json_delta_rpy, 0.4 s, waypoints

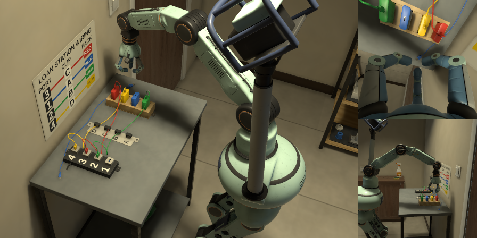R 575 -205 151, -2 4 -100, 98 -20 -3, 22, tips 0 -21 131, 16 9 130, -15 9 131. Base. Camera -125 1218 1435, 22 -68 -70, -93 -36 5

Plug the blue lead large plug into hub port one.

{"arm": {"position": {"x": 17.8, "y": -29.7, "z": -18.2}, "rotation": {"roll": -2.6, "pitch": 1.7, "yaw": 26.8}, "grip": 0.18, "thumb": {"thumb_x": 0.0, "thumb_y": 0.0, "thumb_z": 1.8}, "index": {"index_x": 2.0, "index_y": 1.0, "index_z": 2.0}, "middle": {"middle_x": -3.0, "middle_y": 2.0, "middle_z": 2.0}}, "base": {"forward": 0.0, "left": 0.3, "turn_left": 0.0}}
